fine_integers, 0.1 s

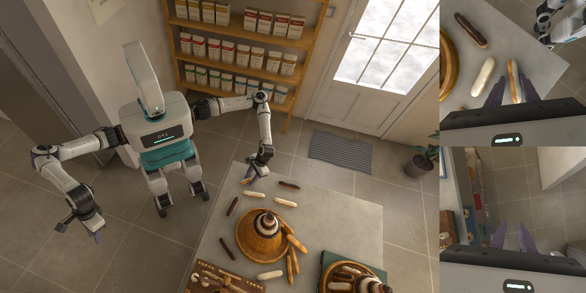R 503 -364 314, 13 -22 -97, -87 -50 0, 32. L 392 376 21, 0 -28 -96, -100 -4 1, 42. Base. Camera 931 -24 1276, -53 22 -82, 39 92 -1
50288,-36444,31430,25913,-14986,3389,3180,39199,37633,2148,21075,-20324,2917,4242,0,0,0

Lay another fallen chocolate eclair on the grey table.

50339,-36426,31413,25911,-14982,3391,3180,39629,37571,2079,21102,-20336,2937,4242,-1,0,0
